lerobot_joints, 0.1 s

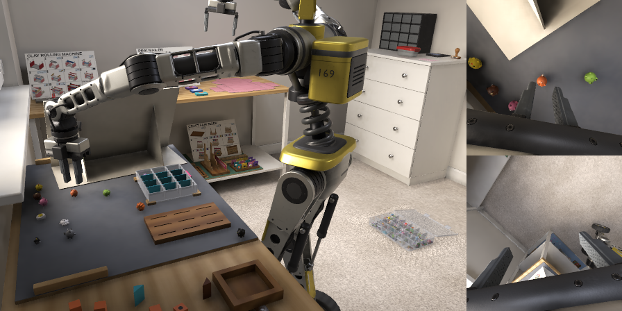R joints 125 29 -125 46 -59 92 74, 586 -317 422, 15 0 -99, -88 -45 -13, 110. L joints 81 54 -111 45 107 -67 -81, 497 517 67, 0 -1 -100, -94 -34 1, 28. Torso joints 465. Base. Camera -460 1099 551, 52 -77 -37, -82 -57 1
{"right_j1.pos": 125.3, "right_j2.pos": 28.8, "right_j3.pos": -124.7, "right_j4.pos": 45.8, "right_j5.pos": -59.2, "right_j6.pos": 92.3, "right_j7.pos": 73.7, "right_grip.pos": 100, "left_j1.pos": 81.4, "left_j2.pos": 53.6, "left_j3.pos": -110.8, "left_j4.pos": 45.2, "left_j5.pos": 107.5, "left_j6.pos": -67.1, "left_j7.pos": -81.1, "left_grip.pos": 26, "t1.pos": 465.2, "forward.pos": 0.0, "left.pos": 0.0, "turn_left.pos": 0.0}

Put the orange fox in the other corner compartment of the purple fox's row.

{"right_j1.pos": 125.3, "right_j2.pos": 28.9, "right_j3.pos": -124.7, "right_j4.pos": 45.8, "right_j5.pos": -59.2, "right_j6.pos": 92.3, "right_j7.pos": 73.8, "right_grip.pos": 100, "left_j1.pos": 79.1, "left_j2.pos": 51.7, "left_j3.pos": -110.1, "left_j4.pos": 41.4, "left_j5.pos": 108.0, "left_j6.pos": -66.0, "left_j7.pos": -81.5, "left_grip.pos": 26, "t1.pos": 465.3, "forward.pos": 0.0, "left.pos": 0.0, "turn_left.pos": 0.0}
